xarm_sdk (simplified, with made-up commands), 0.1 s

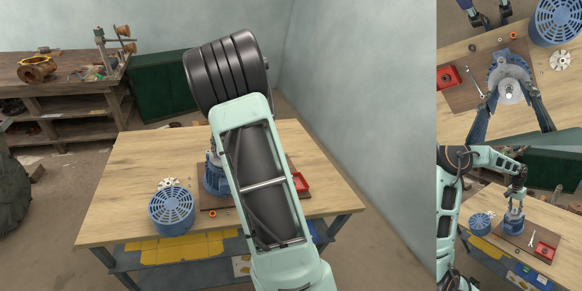R 574 39 188, -1 -1 -100, 1 100 -1, 53. Base. Head -7 40. Camera 4 125 709, 76 -9 -65, -11 -99 0
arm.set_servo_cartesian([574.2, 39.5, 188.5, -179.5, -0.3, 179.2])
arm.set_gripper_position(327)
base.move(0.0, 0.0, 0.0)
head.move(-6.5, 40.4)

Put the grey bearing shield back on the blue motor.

arm.set_servo_cartesian([574.0, 39.3, 179.0, -179.5, -0.3, 179.2])
arm.set_gripper_position(269)
head.move(-6.5, 40.3)
